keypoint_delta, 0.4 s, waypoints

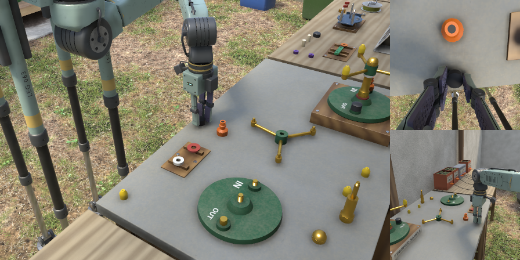R 13 586 880, 0 100 0, -64 0 -76, 25. Base. Camera 612, 0 58 81, 100 0 0

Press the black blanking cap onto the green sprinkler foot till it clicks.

R504453466484499482516499519 B500500500
